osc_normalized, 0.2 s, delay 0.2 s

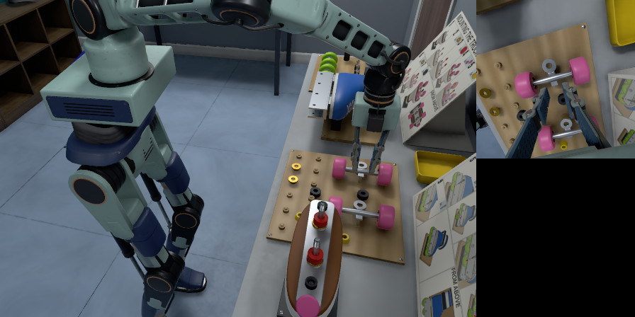R 616 21 74, 1 0 -100, 100 -9 1, 28. Base. Camera 462 -741 684, -17 76 -63, 98 18 -4

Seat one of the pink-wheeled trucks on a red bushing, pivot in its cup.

[-0.005, -0.003, -0.101, 0.000, 0.000, 0.000, 0.60, 0.000, 0.000, 0.000]
